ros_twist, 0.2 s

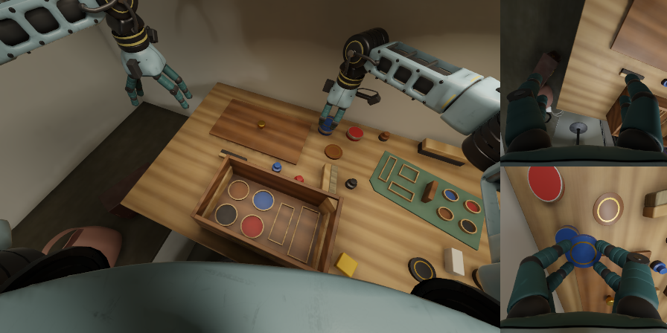R 581 -211 884, -1 0 -100, -91 42 1, 31, tips 20 -24 130, 19 23 130, -19 23 130, -19 -23 130. L 513 270 995, 0 0 -100, 0 -100 0, 112, tips 19 66 131, 19 -66 131, -19 -66 131, -19 66 131. Base. Camera 121 6 1348, 50 4 -87, 8 -100 0

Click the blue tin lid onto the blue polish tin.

right_twist: {linear: {x: 0.083, y: -0.001, z: -0.022}, angular: {x: 0.01, y: 0.01, z: 0.73}}
right_gripper: {position: 0.016}
right_thumb: {thumb_x: 0.000, thumb_y: 0.000, thumb_z: 0.000}
right_index: {index_x: 0.000, index_y: 0.000, index_z: 0.000}
right_middle: {middle_x: 0.000, middle_y: 0.000, middle_z: 0.000}
right_ring: {ring_x: 0.000, ring_y: 0.000, ring_z: 0.000}
left_twist: {linear: {x: 0.000, y: 0.000, z: 0.000}, angular: {x: 0.00, y: 0.00, z: 0.00}}
left_gripper: {position: 0.112}
left_thumb: {thumb_x: 0.000, thumb_y: 0.000, thumb_z: 0.000}
left_index: {index_x: 0.000, index_y: 0.000, index_z: 0.000}
left_middle: {middle_x: 0.000, middle_y: 0.000, middle_z: 0.000}
left_ring: {ring_x: 0.000, ring_y: 0.000, ring_z: 0.000}
cmd_vel: {linear: {x: 0.000, y: 0.000}, angular: {z: 0.00}}
